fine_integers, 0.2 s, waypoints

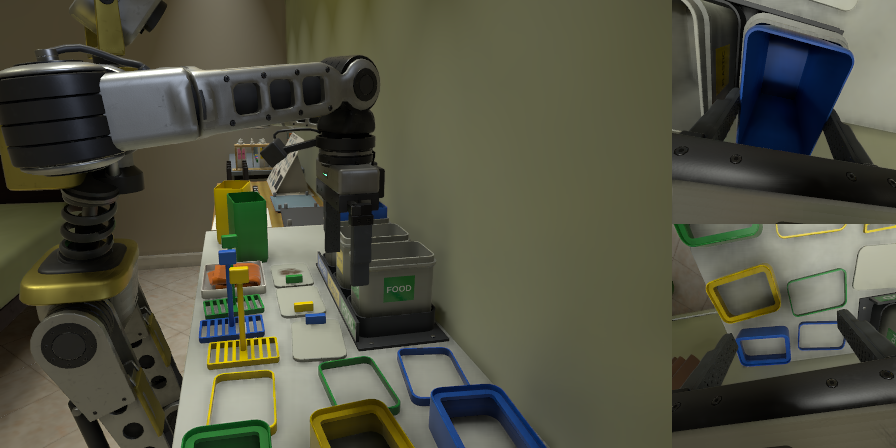R 355 -415 252, 0 0 -100, 0 100 0, 110. L 545 126 174, 0 0 -100, 5 100 0, 86. Base. Camera 194 -959 457, 25 93 -27, 96 -26 0
35484,-41518,25174,3,31414,1,11000,54466,12605,17394,-740,-31393,1,8631,0,0,0

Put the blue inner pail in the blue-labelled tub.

35487,-41517,25175,2,31415,1,11000,54465,12604,17294,-741,-31396,-21,10431,1,2,0
